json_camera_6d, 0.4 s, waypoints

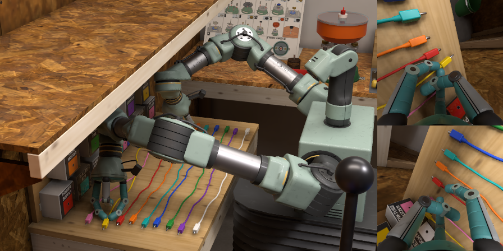R -21 -13 1944, 18 49 85, -22 86 -45, 29, tips 0 28 102, 17 10 147, -17 10 147. L -206 230 1489, -3 98 -19, -6 -19 -98, 15, tips 0 -28 102, 8 -4 143, -8 -4 143. Base. Camera 846, -1 -91 -42
{"right": {"position": [-0.021, -0.013, 1.944], "rotation": [0.960, 0.108, -0.260, -0.220, 0.863, -0.454], "gripper": 0.029, "thumb": [0.000, 0.028, 0.102], "index": [0.017, 0.010, 0.147], "middle": [-0.017, 0.010, 0.147]}, "left": {"position": [-0.206, 0.230, 1.489], "rotation": [0.998, 0.015, -0.065, -0.061, -0.190, -0.980], "gripper": 0.015, "thumb": [0.000, -0.028, 0.102], "index": [0.008, -0.004, 0.143], "middle": [-0.008, -0.004, 0.143]}, "base": [0.000, 0.000, 0.000]}

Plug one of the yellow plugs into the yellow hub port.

{"right": {"position": [-0.021, -0.014, 1.944], "rotation": [0.960, 0.109, -0.260, -0.221, 0.863, -0.454], "gripper": 0.028, "thumb": [0.000, 0.028, 0.102], "index": [0.018, 0.010, 0.147], "middle": [-0.018, 0.010, 0.147]}, "left": {"position": [-0.206, 0.229, 1.489], "rotation": [0.998, 0.017, -0.065, -0.060, -0.190, -0.980], "gripper": 0.001, "thumb": [0.000, -0.029, 0.102], "index": [-0.003, -0.001, 0.138], "middle": [0.003, -0.002, 0.138]}, "base": [0.000, 0.000, 0.000]}
